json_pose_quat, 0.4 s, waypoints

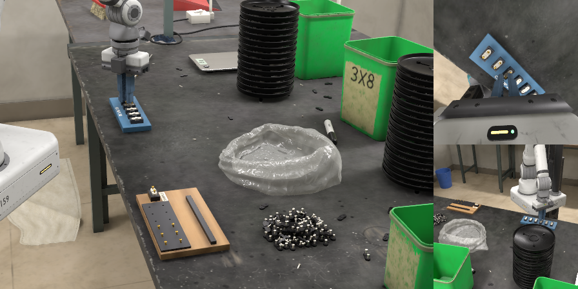R 241 393 807, 0 0 -100, 100 -8 0, 9. Camera 919 -1003 1385, -27 87 -42, 95 31 3
{"arm": {"position": [0.241, 0.393, 0.807], "rotation": [0.001, 0.733, 0.680, -0.003], "gripper": 0.009}}

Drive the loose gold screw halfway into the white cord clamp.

{"arm": {"position": [0.238, 0.395, 0.807], "rotation": [0.002, 0.366, 0.930, -0.002], "gripper": 0.010}}
